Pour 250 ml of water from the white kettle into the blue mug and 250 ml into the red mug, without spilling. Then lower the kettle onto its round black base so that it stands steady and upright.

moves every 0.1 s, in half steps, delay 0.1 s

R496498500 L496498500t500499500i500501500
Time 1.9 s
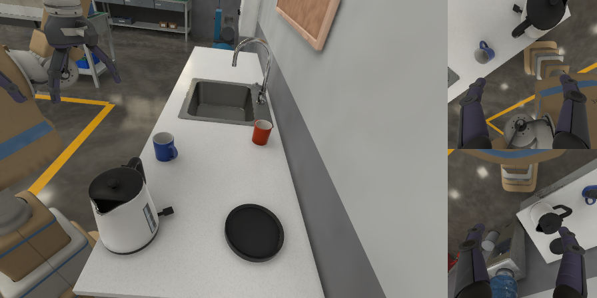C540 R404550317500600500557500582126t500426646i500574647e341504294 L421564371500600500444500417126t500575646i500426647e408502425

L500502502498496500500t500488500i500512500
L504508506494490502500e503510522
L511516514488480507500t500489500i500511500e504520542
L517524521484472509500t500493500i500510500e510534558
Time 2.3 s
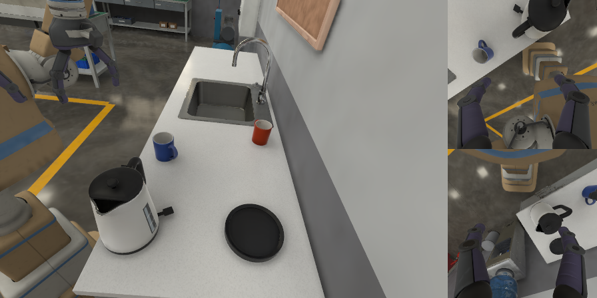C540 R403550317500600500557500582126t500426646i500574647e341504294 L422565371499600499446498416113t500565646i500435647e408503427

L521528523480468509500t500494500i500511500e523548563
L521530523480468509500t500495500i500511500e519552563
L521530523482468509500t500494500i500511500e509548560
L521532523482466511500t500493500i500511500e504550558
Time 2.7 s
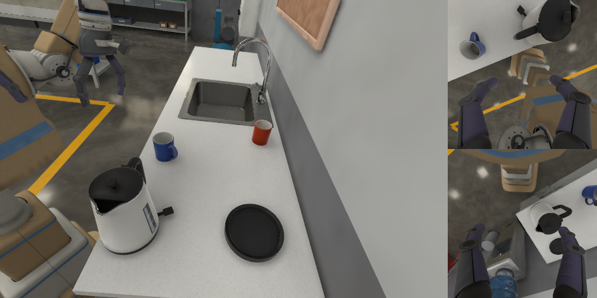C540 R404550317500600500557500582126t500426646i500574647e341504294 L427572376493598483468482407091t500556646i500448647e411512439

L519530521483466513500t500493500i500511500e510558554
L519530521483468513500t500492500i500511500e510562552
L521530521483470513500t500492500i500512500e502560548
R496498498 L521532521483468513500t500492500i500512500e496560546
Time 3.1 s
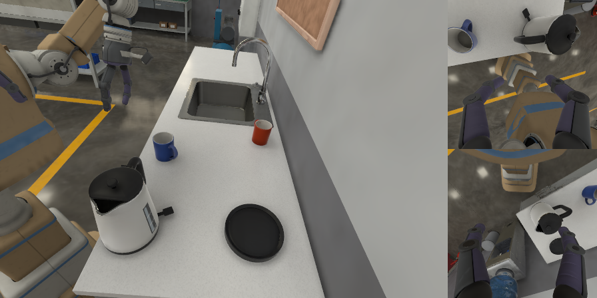C540 R404550317500600500557500582126t500426646i500574647e341504294 L432578380490594468493467406070t500548646i500461647e413524451

L521532521483468515500t500492500i500512500e494560540
L521532521483468515500t500492500i500513500e492558536
L521534519485470517500t500489500i500513500e487554535
L519534517485470517500t500488500i500513500e483546527
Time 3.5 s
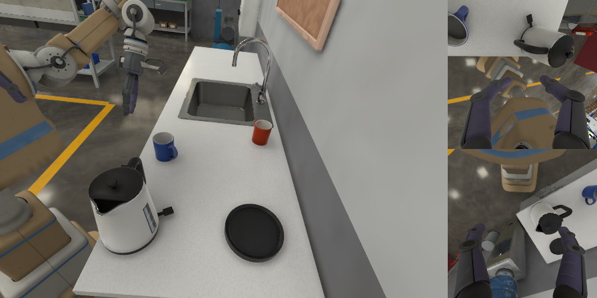C540 R403550317500600500557500582126t500426646i500574647e341504294 L437585384488588453519456412046t500538646i500475647e412537460

L519536515485470519500t500487500i500506500e481544525
L519538515487470519500t500487499i500505499e479536523
L519540513487470521500t500487499
L518540511489470522500t500496498i500509497
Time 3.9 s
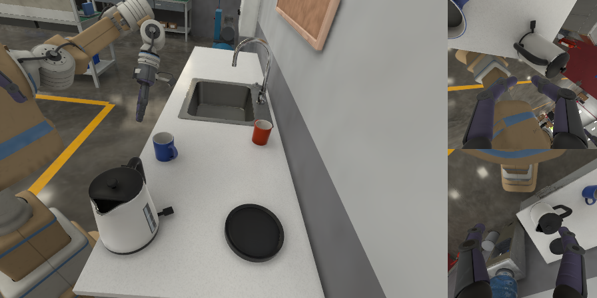C540 R404550317500600500557500582126t500426646i500574647e341504294 L442593387488580441543451424022t500522646i500484647e408546465

L518544507489470524500t500490496i500520492
L518548499491470524500t500497499i500504498
L520552489495470524500t500489497i500511495
L521558477499470524500t500501503i500489505
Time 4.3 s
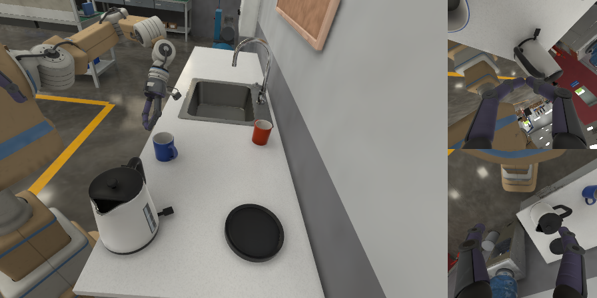C540 R404550317500600500557500582126t500426646i500574647e341504294 L446603388487573433566455439001t500513644i500496642e406550467

L526566463501468520500t500500501i500500501
L530572453503464516500t500504502i500490504
L532572451503464516500t500502501
L534568451503466518500
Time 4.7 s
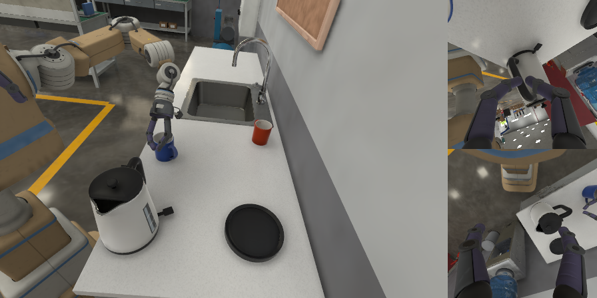C540 R404550317500600500557500582126t500426646i500574647e341504294 L453618380492572431584467457006t500514645i500491645e413555465

L530556457505470520500
L522544461511474526500
L515530467515480527500
L509520470519484529500
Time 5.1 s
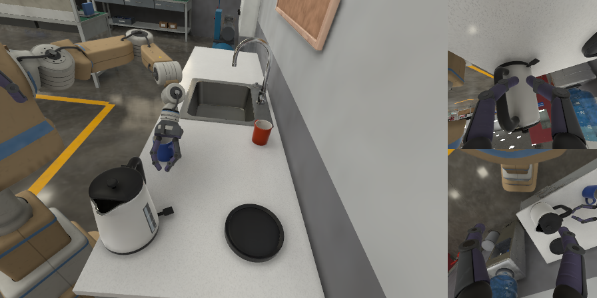C540 R404550317500600500557500582126t500426646i500574647e341504294 L458629372494573432594482472012t500515646i500486646e425563459

L501512472523488529500
L497506474525490529500
L495502476527490527500e555522434
L493502476527492527500e557508427
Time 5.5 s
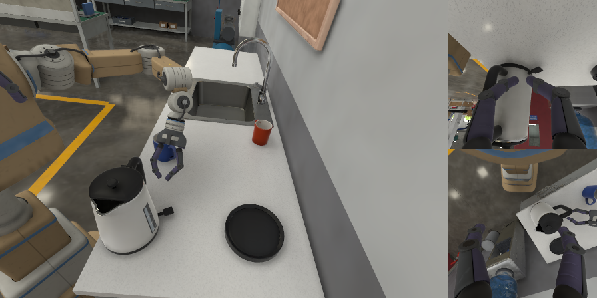C540 R404550317500600500557500582126t500426646i500574647e340504294 L459633366482581445598509482012t500515646i500486646e436571449

L493502476529492525500e553496424
L491500476531492525500e553486418
L489498476531494525500e542474416
L489498476531494523500e538464414
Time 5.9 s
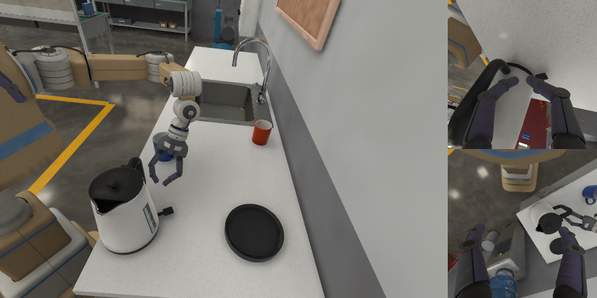C540 R404550317500600500557500582126t500426646i500574647e340504294 L458634362469587461595530491012t500515646i500486646e447571434

L489498476531492523500e532456413
L489498478533492521500e526454407
L489498478533494521500e520452397
L487498479535494519500e511458387
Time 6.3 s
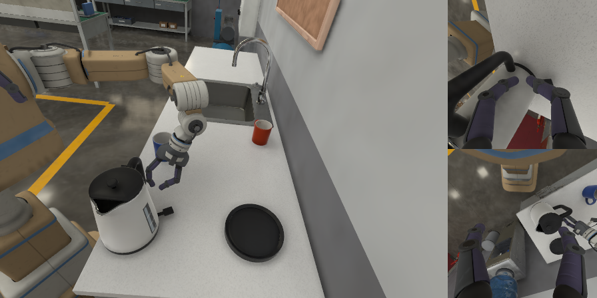C540 R404550317500600500557500582126t500426646i500574647e340504294 L456634358456587479589546505012t500515646i500486646e454563416

L489498482531494515500e504466400
L491498486522494511500e496476416
L494496490514496507500
hold
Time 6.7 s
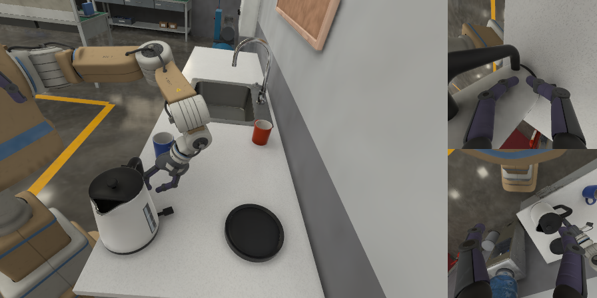C540 R404550317500600500557500582126t500426646i500574647e340504294 L455634355448585492584552517012t500515646i500486646e455555397

hold
hold
hold
hold
L492498500
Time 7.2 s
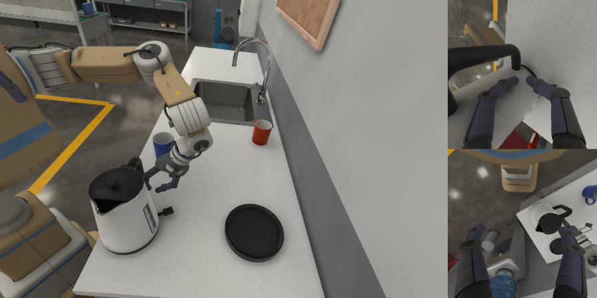C540 R404550317500600500557500582126t500426646i500574647e340504294 L455634354447585495583553519012t500515646i500486646e454555393

L490496500
hold
hold
hold
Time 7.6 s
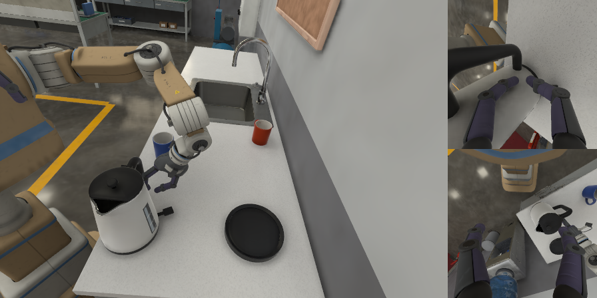C540 R404550317500600500557500582126t500426646i500574647e340504294 L454634354447585494583553519012t500515646i500486646e454555394

L482500503498502506500
L466502505497504514500e498502494
L452504506497508522500e499500488
L446500504495510524500e497502484
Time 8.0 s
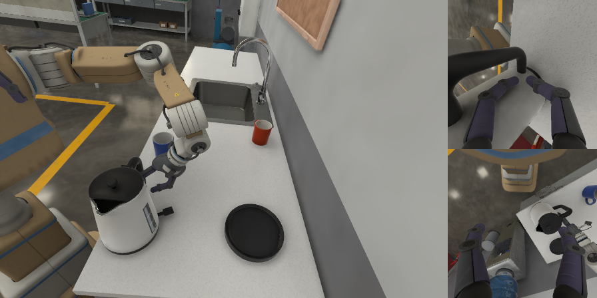C540 R404550317500600500557500582126t500426646i500574647e340504294 L450634355441581495579559516012t500515646i500486646e454555395

L446500502495512526500e501506478
L446500502493512526500e497506476
L450500500491514526500e497510470
L454498500489516524500t500506500i500493500
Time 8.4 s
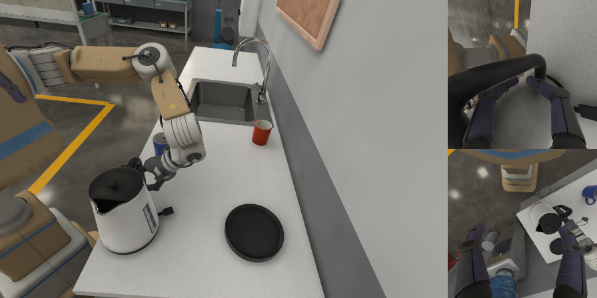C540 R404550317500600500557500582126t500426646i500574647e340504294 L439635356427568497568573507012t500515646i500486646e454556392

L464500500493512520500t500518500i500482500
L472498499495508514500t500529500i500471500
L482498499494506508500i500472500
L488496501494504504500i500476499
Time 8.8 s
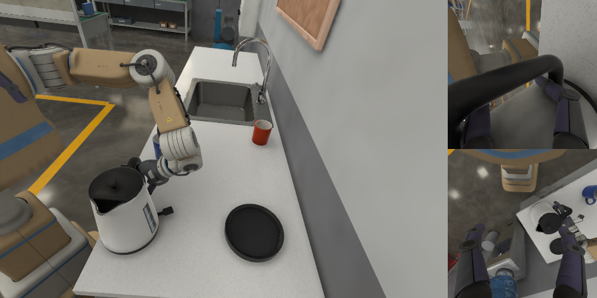C540 R404550317500600500557500582126t500426646i500574647e340504294 L433635356418558500558582498047t500533646i500469647e454558387

L494494500494502502500t500514500i500480498
L494492498494502502500t500517500i500482497
L496492498494502502500t500519501i500484497
L496492498494500500500t500522500
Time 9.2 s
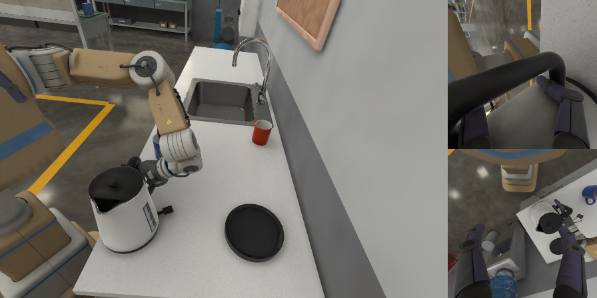C540 R404550317500600500557500582126t500426646i500574647e340504294 L433635356417556500556583494060t500533645i500456647e454559386

L496494498494500500500t500524500
L496494500494502500500t500526500
Lt500528499
L496492498496500500500t500530499i500489497
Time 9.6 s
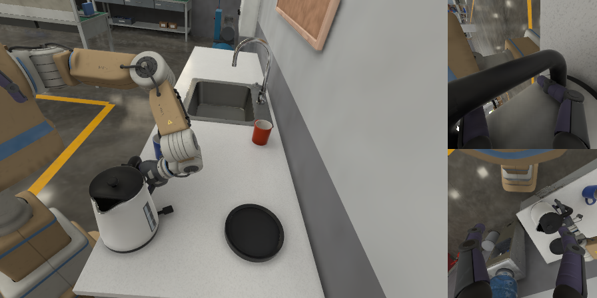C540 R404550317500600500557500582126t500426646i500574647e340504294 L433635356417555499555583492062t500534645i500455647e454559386

L496490498494500500500t500532498i500490497
Lt500534498
Lt500536497
L498490498t500537497
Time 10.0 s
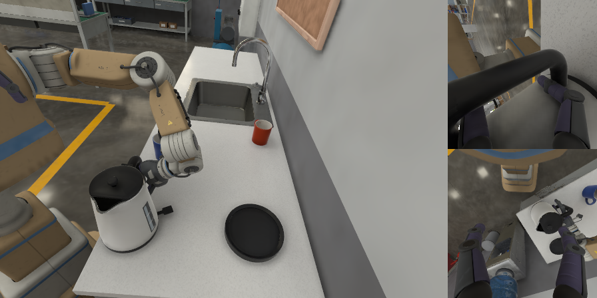C540 R404550317500600500557500582126t500426646i500574647e340504294 L432635356416554499554584491060t500535645i500458647e454559386

L498486498t500539496
L498482498t500540495i500485497
L498476498t500541495i500484497
L498472498t500542494i500483497
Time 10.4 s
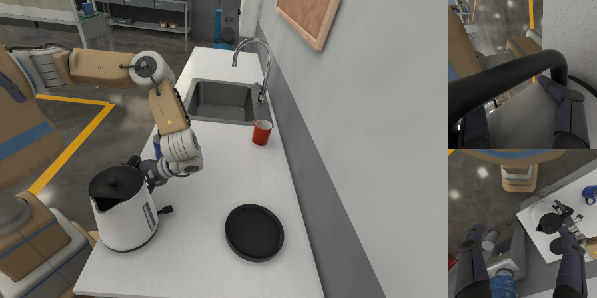C540 R404550317500600500557500582126t500426646i500574647e340504294 L432633355416554499554584492059t500535645i500460647e454558386

L498472498i500482497
L498476500i500481496
Li500481496
Li500480496
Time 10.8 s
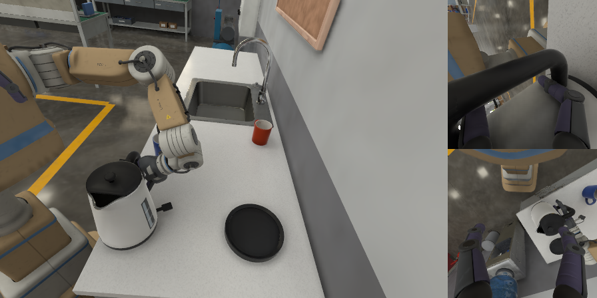C540 R404550317500600500557500582126t500426646i500574647e340504294 L432630355416554499554584492060t500536645i500459647e454556386

hold
Li500479495
Li500479495
hold
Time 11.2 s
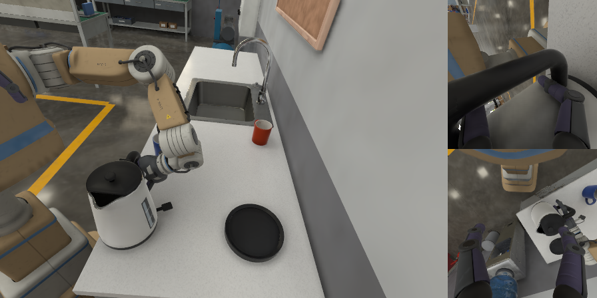C540 R404550317500600500557500582126t500426646i500574647e340504294 L432630355416554499554584492060t500535645i500459647e453556386

Li500478495
hold
Li500477494
hold
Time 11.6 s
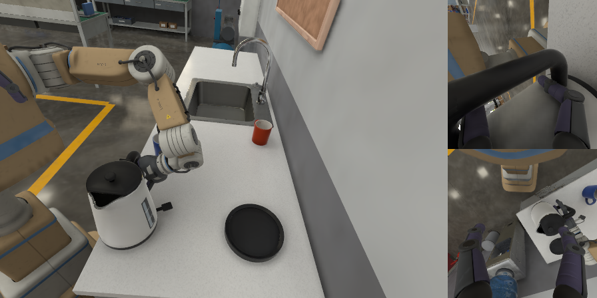C540 R404550317500600500557500582126t500426646i500574647e340504294 L432630355416554499554584492061t500535645i500458647e453556386

hold
Li500477494
hold
hold
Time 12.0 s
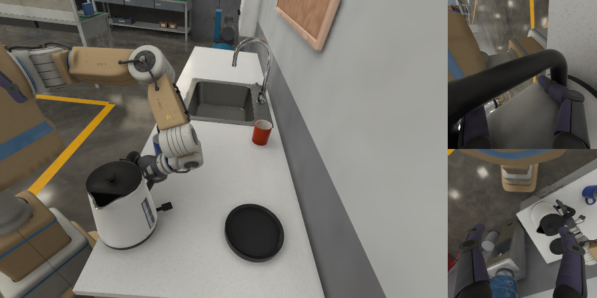C540 R404550317500600500557500582126t500426646i500574647e340504294 L432630355416554499554584492061t500535645i500458647e453556386

Li500476493
hold
hold
hold
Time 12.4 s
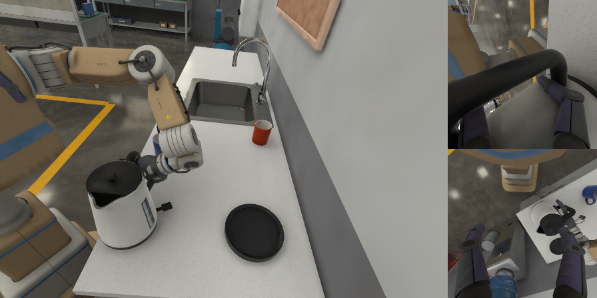C540 R404550317500600500557500582126t500426646i500574647e340504294 L432630355416554499554584492062t500534645i500456647e453556386

Li500476494
hold
hold
hold
hold
hold
hold
hold
hold
hold
hold
hold
hold
hold
hold
hold
hold
Li500478494
hold
hold
hold
hold
hold
hold
hold
hold
hold
hold
Li500479494
hold
hold
hold
hold
Li500478494
hold
hold
hold
hold
hold
Lt500542495
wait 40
Li500477494
hold
hold
Li500478494
hold
hold
hold
hold
hold
Li500479494
hold
hold
hold
hold
hold
hold
hold
hold
hold
hold
hold
hold
hold
hold
hold
hold
L494484496494496496500
L490476494496490496500
L486474495498482496500
L482476493500476498500e503506578
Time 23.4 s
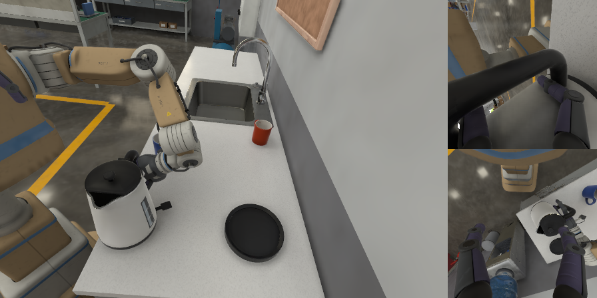C540 R404550317500600500557500582126t500426646i500574647e340504294 L431629355416554497554584494062t500534645i500456647e454556390

L478476491502472500500e506516588
L474474489504466500500e498528596
L474476491506464500500e494532596
L476476491506464500500
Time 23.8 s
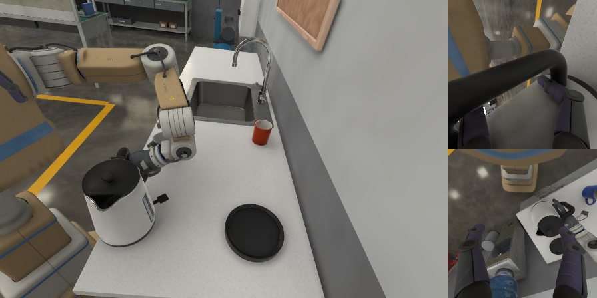C540 R404550317500600500557500582126t500426646i500574647e340504294 L427625353417554485553584510062t500534645i500456647e455560405

L476476491506462502500
L476474493506462504500
L478474497506464504500
L476474501506464504500
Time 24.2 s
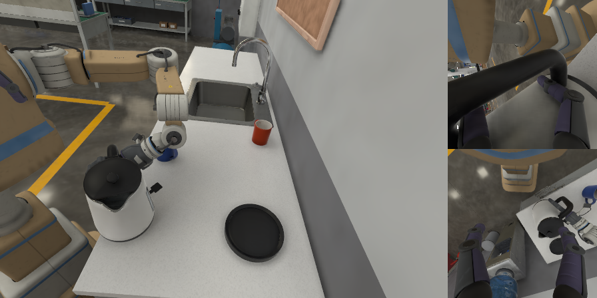C540 R404550317500600500557500582126t500426646i500574647e340504294 L422622351421553470544584531062t500534645i500456647e452565421

L476476505506464506500
L476476511506466508500
L479476517506466510500
L479476525506466510500
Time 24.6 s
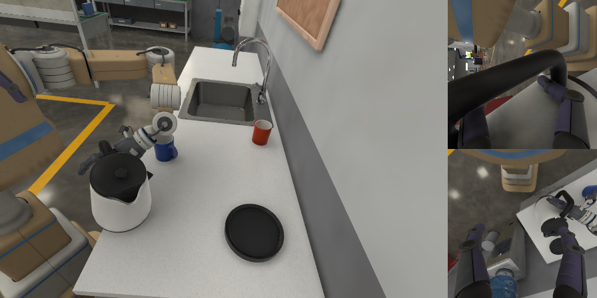C540 R404550317500600500557500582126t500426646i500574647e340504294 L418619352426551456528583548062t500534645i500456647e446568435

L478478537506466510500
L476478549507468512500
L477476563505468514500
L477478573505470514500
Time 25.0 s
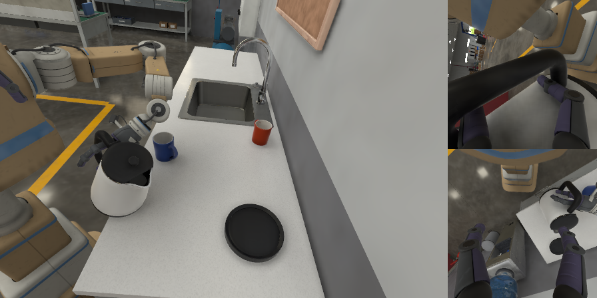C540 R404550317500600500557500582126t500426646i500574647e340504294 L414616358433546442506581558062t500534645i500456647e435568450

L475480581505472514500
L474480585505474514500
L474480585505476512500
L472480585507478512500
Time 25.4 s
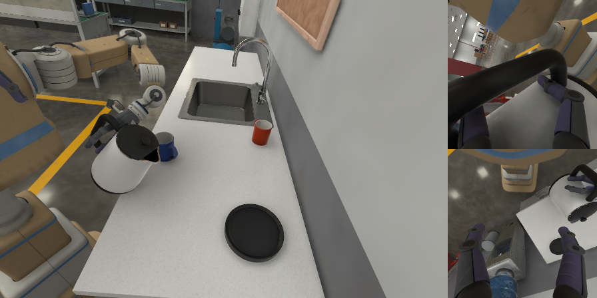C540 R404550317500600500557500582126t500426646i500574647e340504294 L410612374441539430481578559062t500534645i500456647e413564466

L470480585509478514500i500479494
L468478583509478514500e402464512
L465478580511478512500e408460504
L461478580512480509500e416450498
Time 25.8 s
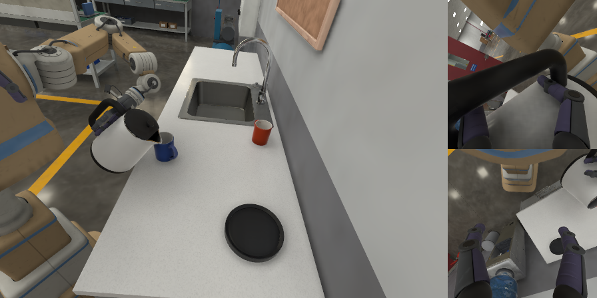C540 R403550317500600500557500582126t500426646i500574647e341504294 L405610390448536423464573558062t500534645i500456646e391557472

L461480570514486505500
L466482557514492501500
L476490543514498499500
L483494535512502499500i500479495
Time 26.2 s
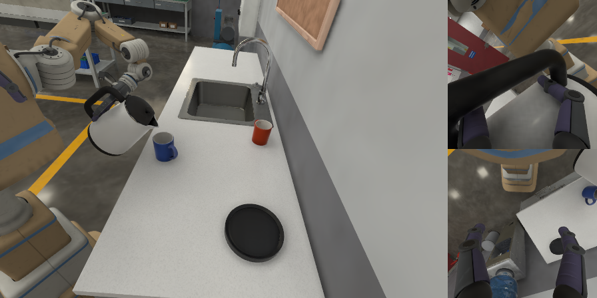C540 R403550317500600500557500582126t500426646i500574647e341504293 L398606406457539419450565557063t500535645i500455646e377547470

L491496520i500480495
hold
L496494500
Li500482495
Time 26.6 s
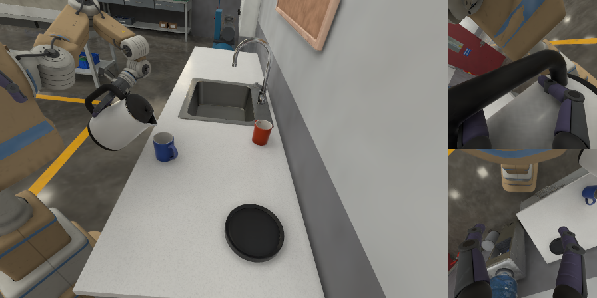C540 R404550317500600500557500582126t500426646i500574647e341504294 L396607411456541420450562560065t500535645i500454646e377543469

hold
Li500483496
hold
Li500484496
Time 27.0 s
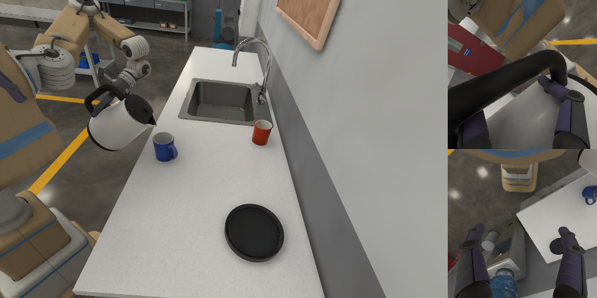C540 R404550317500600500557500582126t500426646i500574647e341504294 L396607411455541420450562560065t500535645i500454646e378543469

hold
L498492500i500485496
L504486500504504502500i500486496
L510482498504506510500
